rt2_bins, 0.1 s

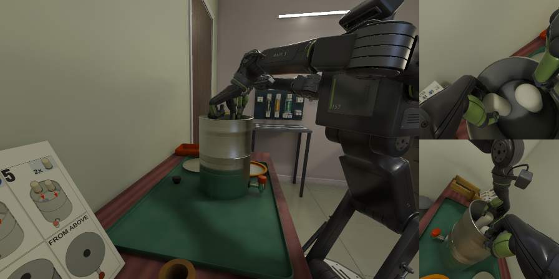R 437 -198 280, 20 16 -97, 73 63 26, 0, tips 16 41 124, 24 54 126, 6 54 125, -10 43 56, -22 42 51. L 542 -104 259, -3 1 -100, -91 42 3, 27, tips 16 -18 124, 15 -75 125, 7 -45 63, -10 -43 56, -22 -42 51. Base. Camera 766 503 359, -28 -93 -23, -96 28 1

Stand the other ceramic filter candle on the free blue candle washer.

0 128 128 128 128 128 128 254 128 128 128 128 128 128 128 128 128 128 128 128 128 128 128 128 128 128 128 128 93 224 128 128 127 128 128 128 128 128 128 128 128 128 128 128 128 128 128 128
